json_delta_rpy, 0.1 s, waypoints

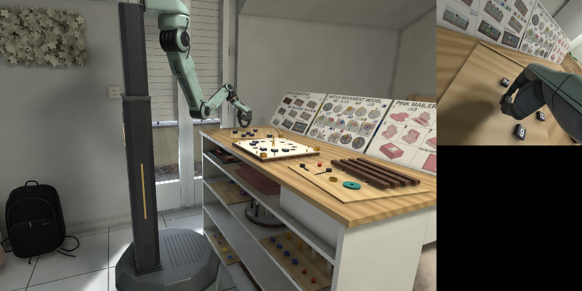R 596 270 56, 0 0 -100, 75 -66 0, 10, tips 19 35 148, 21 75 150, 8 52 82, -14 49 73. Base. Camera -206 -1314 371, 35 90 -25, 93 -36 0

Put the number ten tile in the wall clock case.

{"arm": {"position": {"x": -0.6, "y": -18.3, "z": 13.6}, "rotation": {"roll": -0.1, "pitch": 0.2, "yaw": -0.4}, "grip": 0.00, "thumb": {"thumb_x": 1.2, "thumb_y": 11.9, "thumb_z": -2.9}, "index": {"index_x": 1.8, "index_y": -11.5, "index_z": -3.1}, "middle": {"middle_x": -0.1, "middle_y": 0.0, "middle_z": -1.3}, "ring": {"ring_x": 0.0, "ring_y": 0.4, "ring_z": -1.0}}, "base": {"forward": 0.1, "left": 0.0, "turn_left": 0.0}}
